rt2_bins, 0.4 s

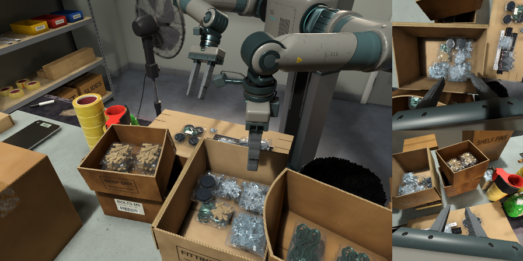R 615 234 274, 45 34 -82, 44 -89 -13, 46. L 591 590 272, -1 0 -100, -51 -86 1, 80. Camera 876 1017 714, -25 -77 -59, -94 34 -5

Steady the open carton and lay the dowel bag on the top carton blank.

0 136 188 123 145 83 156 164 172 135 112 128 129 84 95
